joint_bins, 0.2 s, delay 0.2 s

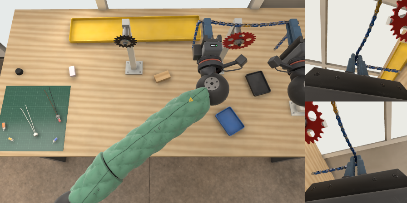R joints 136 39 -127 102 -154 60 12, 959 -251 429, 98 -18 0, 0 0 100, 8. L joints 105 28 -86 90 21 -55 -13, 1008 -5 430, 98 -18 -1, -1 0 -100, 8. Torso joints 456. Base. Camera 593 228 1053, 32 -5 -95, -18 -98 -1

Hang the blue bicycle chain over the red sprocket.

125 129 128 130 124 131 131 0 124 128 128 131 122 126 131 0 128 128 128 128
